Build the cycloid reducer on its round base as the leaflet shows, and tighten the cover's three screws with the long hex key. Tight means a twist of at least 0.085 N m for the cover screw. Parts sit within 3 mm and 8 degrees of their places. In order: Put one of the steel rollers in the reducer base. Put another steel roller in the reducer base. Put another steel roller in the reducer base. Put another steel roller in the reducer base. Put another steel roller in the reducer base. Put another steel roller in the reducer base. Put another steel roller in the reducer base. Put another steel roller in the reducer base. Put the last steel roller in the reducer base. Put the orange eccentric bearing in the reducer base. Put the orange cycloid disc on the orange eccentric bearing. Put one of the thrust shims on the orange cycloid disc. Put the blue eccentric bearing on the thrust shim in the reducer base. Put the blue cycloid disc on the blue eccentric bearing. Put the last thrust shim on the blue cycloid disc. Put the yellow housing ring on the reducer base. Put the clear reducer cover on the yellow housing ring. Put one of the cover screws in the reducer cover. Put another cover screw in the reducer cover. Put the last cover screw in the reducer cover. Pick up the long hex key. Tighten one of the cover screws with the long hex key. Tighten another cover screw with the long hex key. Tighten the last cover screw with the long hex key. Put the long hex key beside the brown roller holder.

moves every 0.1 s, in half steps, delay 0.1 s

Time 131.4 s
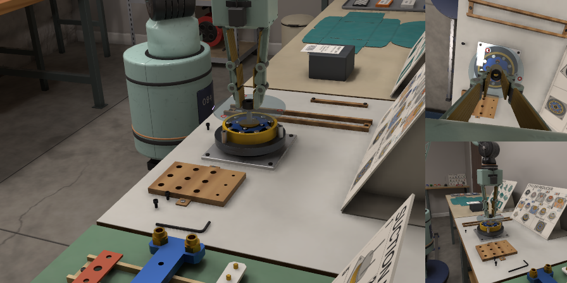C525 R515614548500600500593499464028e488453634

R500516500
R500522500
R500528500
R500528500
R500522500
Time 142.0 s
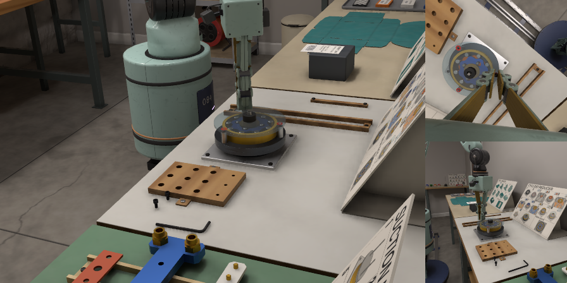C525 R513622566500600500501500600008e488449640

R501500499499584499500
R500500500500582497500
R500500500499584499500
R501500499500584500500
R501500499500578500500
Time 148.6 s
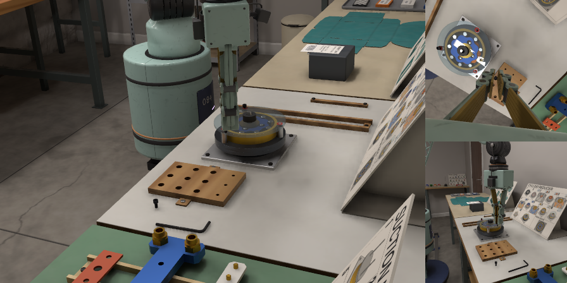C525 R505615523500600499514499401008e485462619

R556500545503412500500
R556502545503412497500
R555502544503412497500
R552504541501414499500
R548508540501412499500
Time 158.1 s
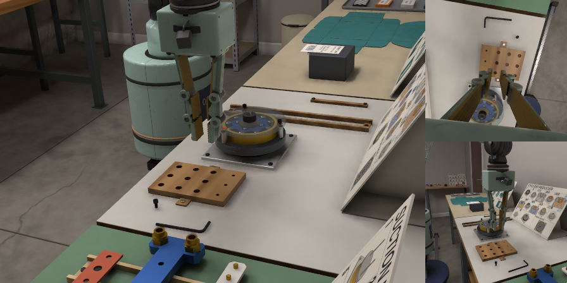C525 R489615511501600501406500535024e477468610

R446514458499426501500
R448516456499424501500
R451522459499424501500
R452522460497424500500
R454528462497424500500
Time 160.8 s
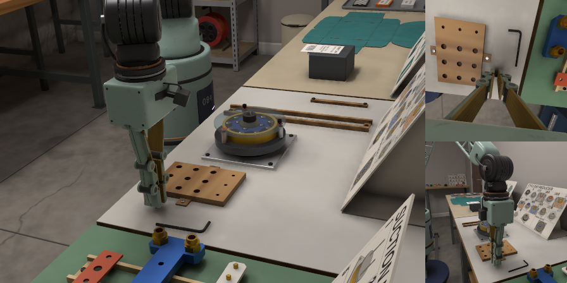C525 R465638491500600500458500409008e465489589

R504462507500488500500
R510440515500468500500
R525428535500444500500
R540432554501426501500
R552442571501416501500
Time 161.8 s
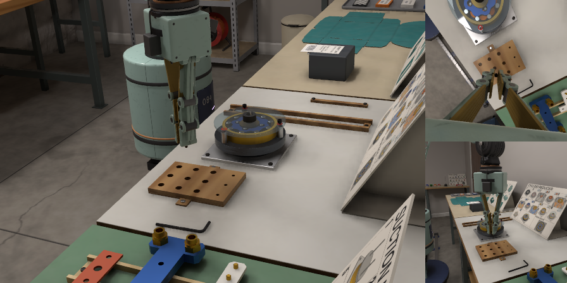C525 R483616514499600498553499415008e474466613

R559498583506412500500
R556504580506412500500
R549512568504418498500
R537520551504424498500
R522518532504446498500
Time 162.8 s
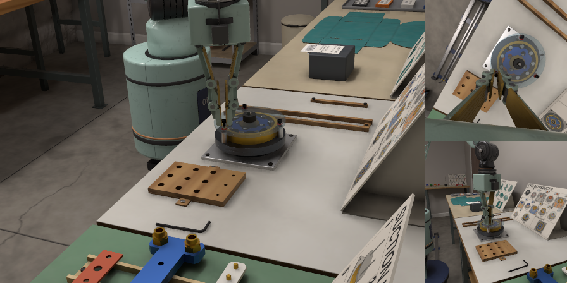C525 R500619538500600500600500502008e482457626

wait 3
R499502499
R499506499500498500500
R500510500
R500510500
R500512500
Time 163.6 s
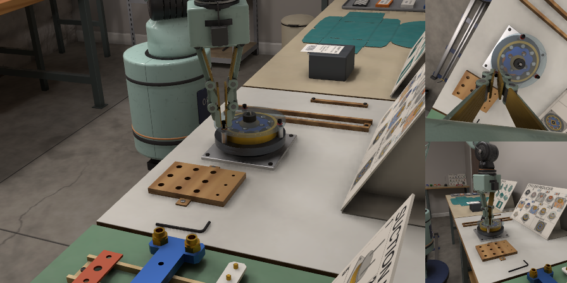C525 R500620538500600500600500503008e482457625

R500512500
hold
R500502500500506500500
R500502500500534500500
R500502500500564500500
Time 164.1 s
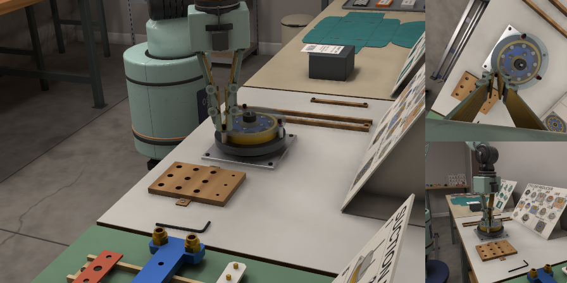C525 R500622538500600500600500501008e483458624

R500502500500580500500
R500502500500584500500
R500502500500584500500
R500502500500584500500
R500502500500584500500
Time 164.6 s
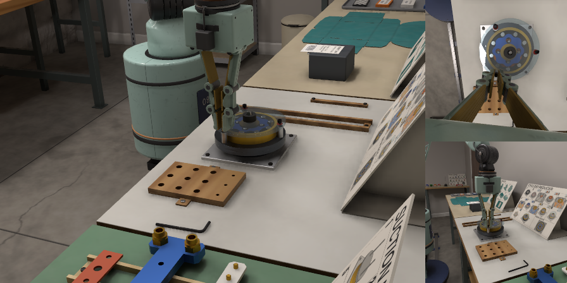C525 R500622538500600500579500438008e483458624

R500502500500584500500
R500502500500582500500
R500502500499584499500
R500502500499584499500
R500502500500584500500
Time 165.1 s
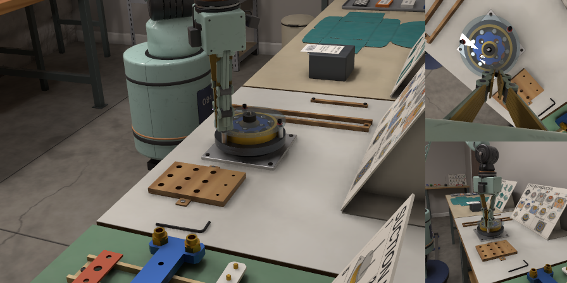C525 R500622538500600500515500401008e483458624

R500502500500584500500
R500502500500584500500
R500502500500584500500
R500502500500584500500
R500502500500584500500
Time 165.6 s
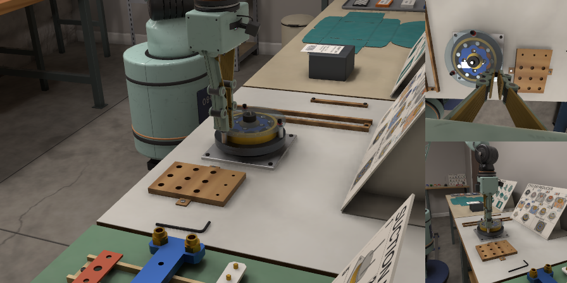C525 R500622538500600500442500418008e483458624

R500502500500584500500
R500502500501584499500
R500502500500584500500
R500502500500582500500
R500502500500582500500
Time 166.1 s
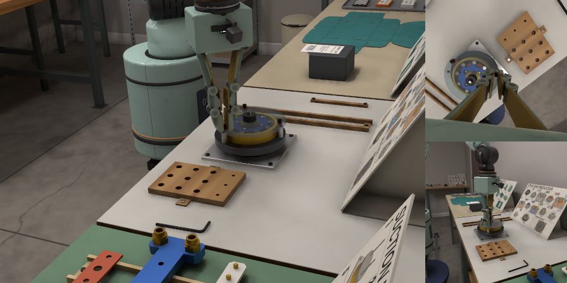C525 R500622538500600500402500481008e483458624

R500502500499584499500
R500502500499584499500
R500502500500584500500
R500502500501584499500
R500502500500584500500
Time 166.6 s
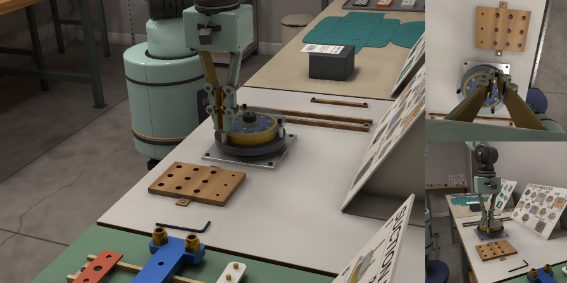C525 R500622538500600500415500553008e483458624

R500502500500584500500
R500502500500584500500
R500502500500584500500
R500502500500584500500
R500502500500582500500
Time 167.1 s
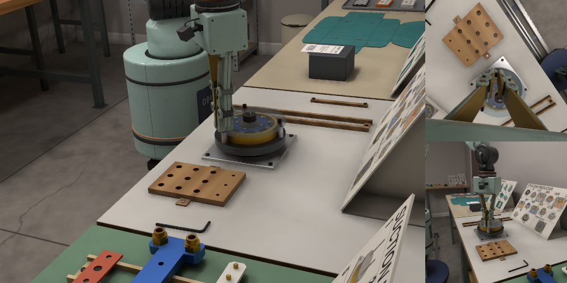C525 R500622538500600500476500597008e483458624

R500502500499582499500
R500502500499584499500
R500502500500584500500
R500502500500584500500
R500502500500584500500
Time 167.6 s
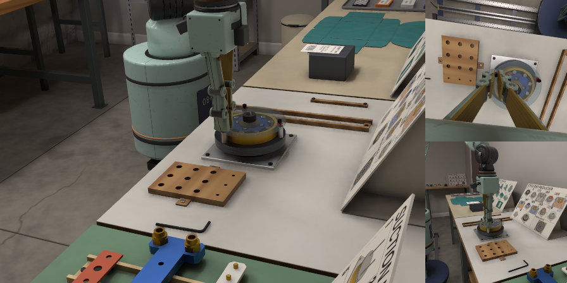C525 R500622538500600500549500587008e483458624

R500502500499584499500
R500500500500578500500
R500500500500550500500
hold
R500500500500502500500
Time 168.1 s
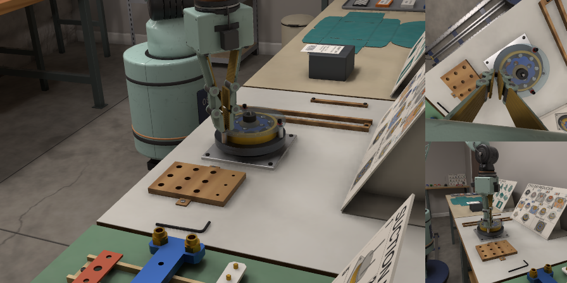C525 R500622538500600500593500538008e483458624

hold
hold
R500500500500500500514
R500500500500500500507
hold
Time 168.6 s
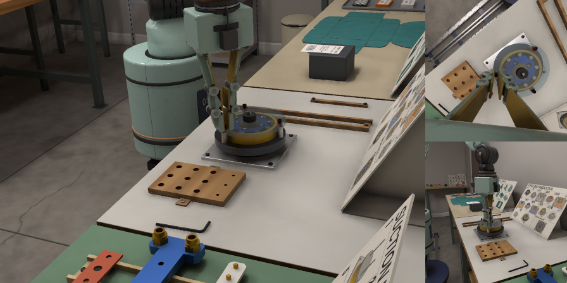C525 R500622538500600500593500537009e483458624

hold
R500498500
R500478500
R500458500
R500458500
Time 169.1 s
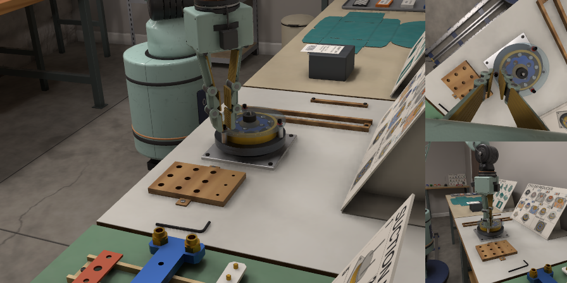C525 R500621538500600500593500537016e482458625

R501476499
hold
R500498500
hold
hold
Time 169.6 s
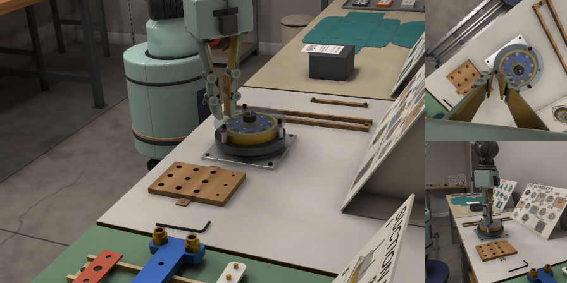C525 R500615538500600500593500537016e482456628

B500499500
B500491500
B500480500
B500471500
B500474500
B500485500
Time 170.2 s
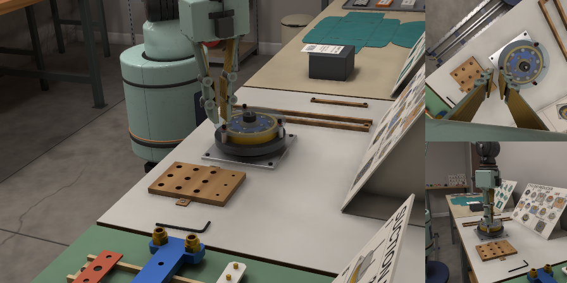C525 R497615532500600499593500537016e479455622

hold
hold
hold
hold
hold
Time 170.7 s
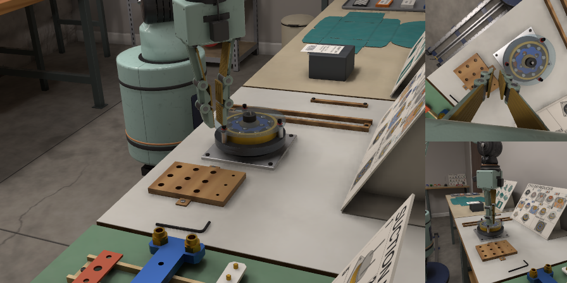C525 R496615529500600500593500537016e477456618

R500488500
R500478500501494501505
R498476496504466504500
R497488489509436508500
R495498479512418508500
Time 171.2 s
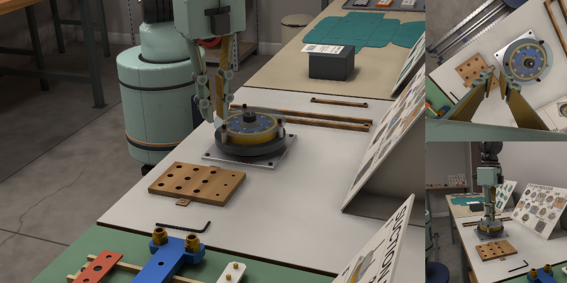C525 R496611529499600501589501545021e478455619

R496502475513412510500
R493506469516412509500
R495510468517412511500
R493516463519412509500
R493516463520414508500
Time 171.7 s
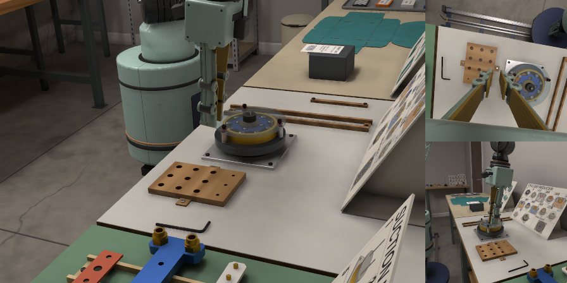C525 R494612522488599508532496595021e482462610

R490516461521414506500
R492518459524414506500
R490518458527414506500
R490520455529416508500
R490522455530416506500
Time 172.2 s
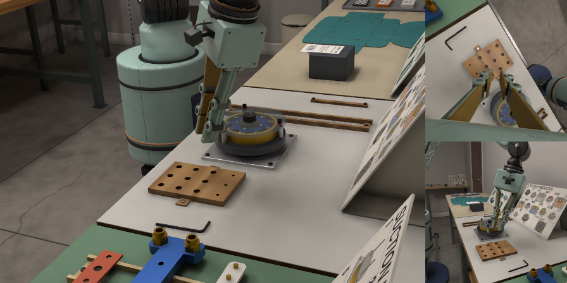C525 R492616512474596515458475587021e488474597

R492522454533418506500
R490524452536418506500
R490524449538420506500
R489526448541422506500
R489526448543424504500
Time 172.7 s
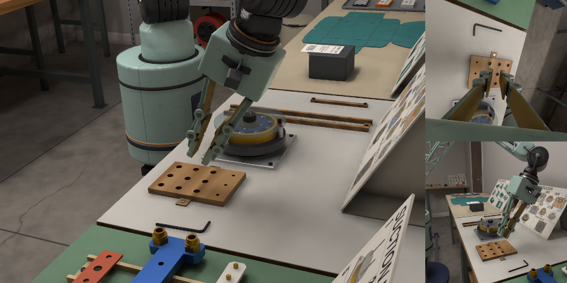C525 R489621500459589519414455525021e495491584

R489528448544426503500
R489526448547428503500
R489528445547432503500
R490528444548434501500
R488528442550438503500
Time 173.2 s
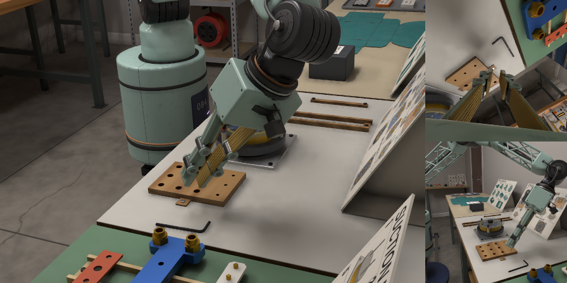C525 R486627486445580524422462451021e501513570

R487530441550440503500
R486530442547448503500
R486526445542454502500
R490520461531468502500
R495510482
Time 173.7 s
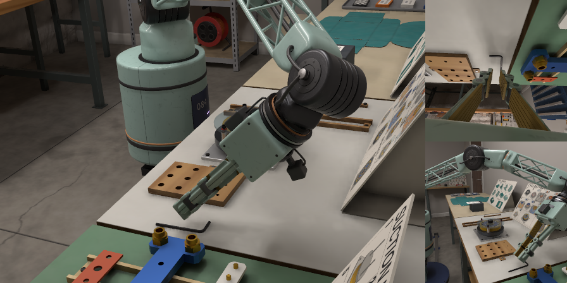C525 R483634471435571527457495410021e505544558

hold
R500500500499498504500
hold
hold
R500504500
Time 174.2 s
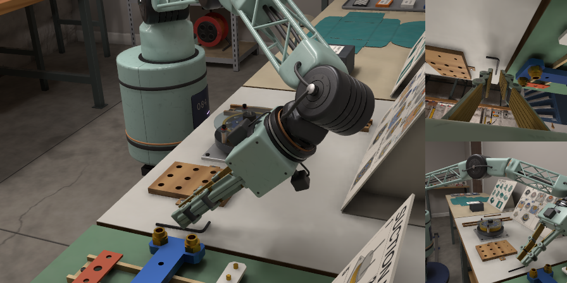C525 R483635469432568528463501407021e506551556

R501514499
R500520497499498499500
R500520497
R500514500
R501514499500500500479
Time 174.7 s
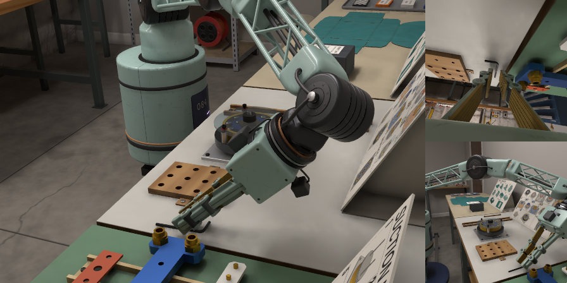C525 R483638469432568527464500407021e506552556

R500506500
hold
hold
hold
R499494501
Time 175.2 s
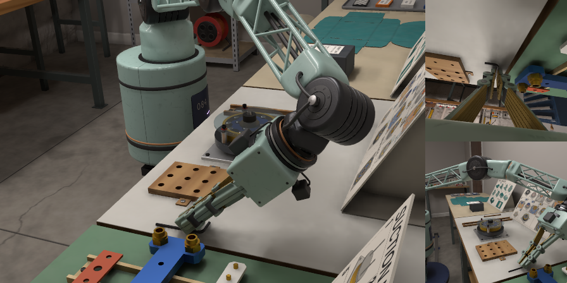C525 R483639469432568526464500407005e507553556

R499476501
R500458503505498489500
R503450506515494470500
R502454513521494454500
R503462517523494450500
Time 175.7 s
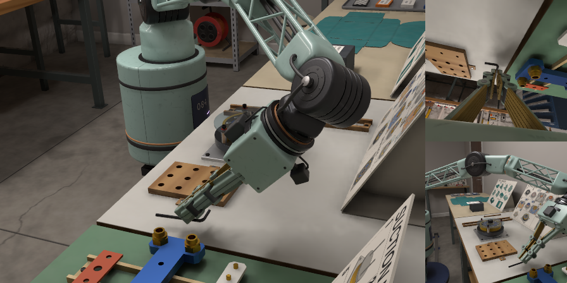C525 R483633469437572528467507406004e504546556

R503470520518496449500
R505476521516496449500
R503480523513498449500
R506482522510500449500
R505486524507502449500
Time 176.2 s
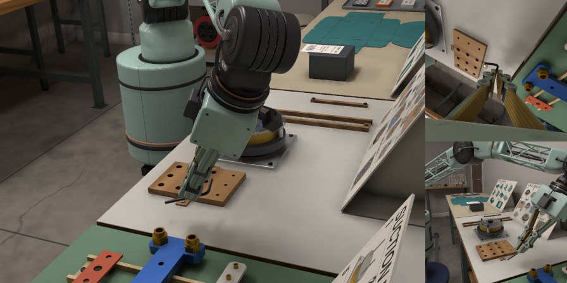C525 R484625474468588537481532407004e489532558

R505486524503502450500
R505488524499504449500
R506488525494506451500
R504488525493508452500
R506488525490510455500
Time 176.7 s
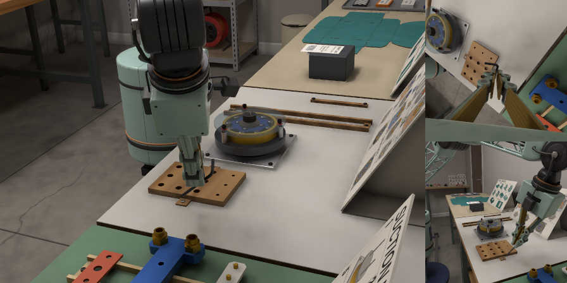C525 R486622481505592538495538408004e472516563

R505490524486512457500
R505492527485514458500
R504494525482516461500
R504494525481520465500
R505494527478522468500
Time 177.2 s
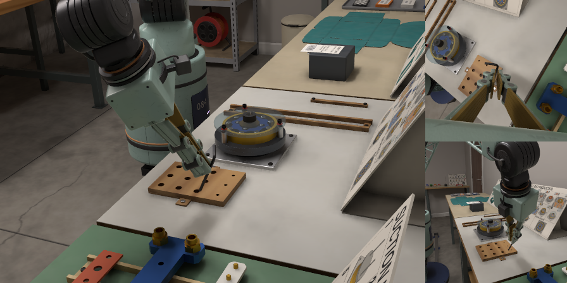C525 R488621487541588525498528404004e456498573

R505496527477524472500
R505498527475528477500
R504500525475530482500
R502502521476534485500
R500506517477536492500
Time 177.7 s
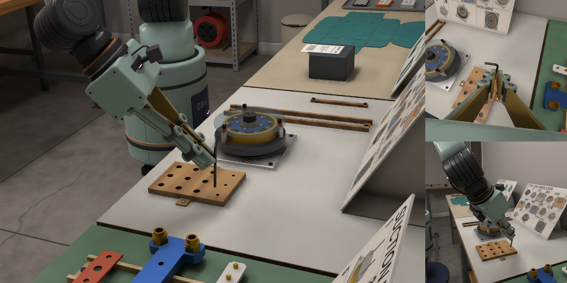C525 R489620494563577496481510402004e446480588

R499510513484528496500
R499514510
R500514503
R500506500501498501500
hold
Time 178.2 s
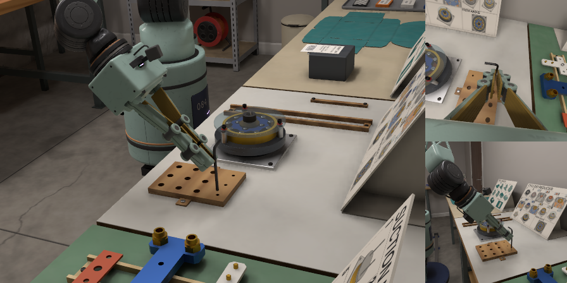C525 R489623497564573475463500407004e445473595

hold
hold
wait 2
R501504501499500501500
R503506500497500503500
R503510500
